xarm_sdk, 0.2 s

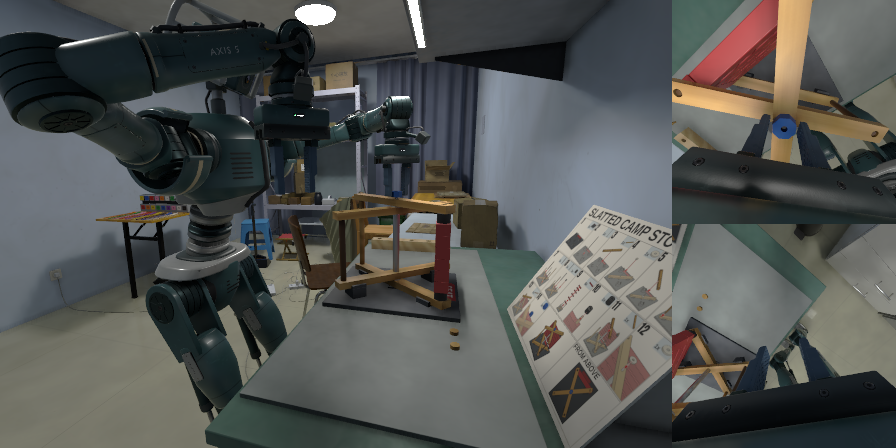R 377 -283 335, -1 -1 -100, -65 -76 1, 43. L 488 102 288, 0 -1 -100, -75 -66 1, 39. Base. Camera 607 -764 375, -31 93 -19, 95 31 -3
right.set_servo_cartesian([376.9, -283.0, 334.8, 179.1, -0.1, -40.5])
right.set_gripper_position(329)
left.set_servo_cartesian([487.9, 102.0, 288.1, 179.7, -0.1, -49.0])
left.set_gripper_position(298)
base.move(0.0, 0.0, 0.0)

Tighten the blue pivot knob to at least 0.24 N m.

left.set_servo_cartesian([488.1, 101.9, 288.2, 179.7, -0.1, -20.5])
